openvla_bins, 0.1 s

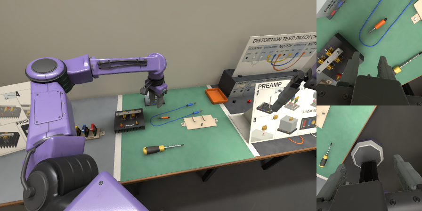R 337 21 312, 0 70 72, 81 42 -41, 94. L -11 -15 670, -1 70 72, 73 49 -47, 38. Base. Head 36 46. Camera 623, 0 -70 -72

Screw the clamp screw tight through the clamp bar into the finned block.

128 128 128 128 128 128 255 149 130 126 127 117 117 104 128 128 128 128 128
